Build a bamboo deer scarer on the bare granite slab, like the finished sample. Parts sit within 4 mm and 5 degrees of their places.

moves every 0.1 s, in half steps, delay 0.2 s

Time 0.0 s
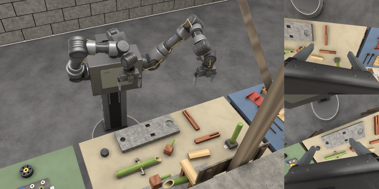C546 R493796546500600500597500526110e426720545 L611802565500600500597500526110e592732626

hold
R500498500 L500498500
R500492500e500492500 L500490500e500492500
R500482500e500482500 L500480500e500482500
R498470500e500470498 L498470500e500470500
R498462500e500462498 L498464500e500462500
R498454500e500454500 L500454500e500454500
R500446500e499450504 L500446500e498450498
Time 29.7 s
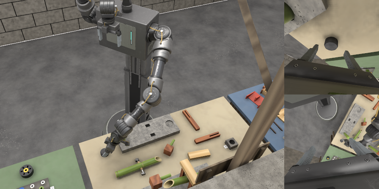C546 R466725565500600500588500453110e416649610 L458872483459591510475500403084e526777511

L477546509
L482536504500500500460
L490520503500500500460
L496508501500500500460
L500502500500500500463
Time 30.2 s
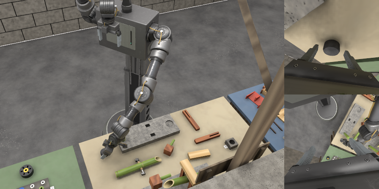C546 R466725565500600500588500453110e416649610 L454881484459591511475500403077e513782517

hold
hold
hold
hold
hold
hold
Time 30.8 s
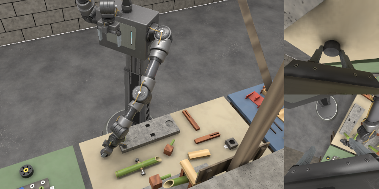C546 R466725565500600500588500453110e416649610 L454882484459591511475500403053e512782518

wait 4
L504478499
L510454501
L536428495500502500500e610466449
L568422495500504502500e626460450
L608432493500508502500
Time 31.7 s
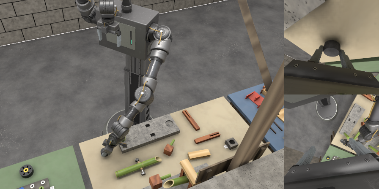C546 R466725564500600500588500453110e416649610 L455877484459591511475500403053e523779513

L632448492500510502500
L648470492502514500500
L652482491502514500500
L653492497502514500500
L654494505500514500500
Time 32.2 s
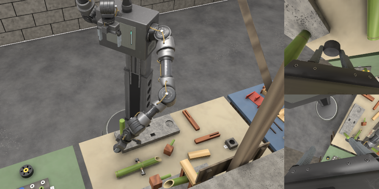C546 R466725564500600500588500453110e416649610 L479864482460591513469499405053e550772507

L650496522500514500500
L649496538500514500500
L641496559500512500500e618470538
L632494579502514500500e615464545
L621496599502514500500e610464552
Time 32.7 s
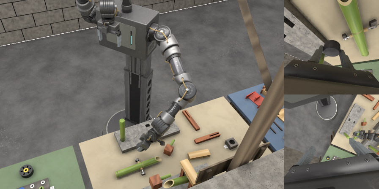C546 R466725564500600500588500453110e416649610 L515863485462591517458500409053e577767511

L606496609502514500500e601462557
L593496620500512500500
L586496627500512500500
L583502634500514500500
L578508629502514502500
